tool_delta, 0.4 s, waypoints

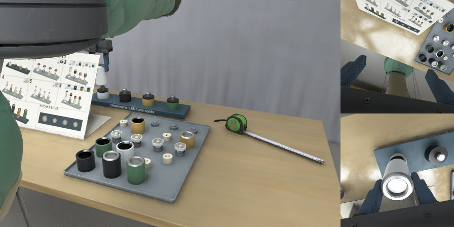R -297 352 1198, 1 100 0, 95 -1 -32, 51. L -440 28 852, 0 100 0, 99 0 -16, 110. Camera 511, 1 43 90, 100 -1 0

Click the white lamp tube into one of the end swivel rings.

R500502499500500499489 L500500500500500500500
